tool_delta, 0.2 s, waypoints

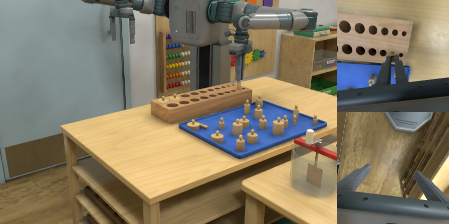R -241 414 2172, 0 100 0, 76 0 -66, 128. L 325 544 1886, 0 100 0, 67 0 75, 11. Base. Camera 1432, 0 35 94, 100 1 0

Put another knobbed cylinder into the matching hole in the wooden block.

R500500500500500500500 L500500515500500500489 B500500500
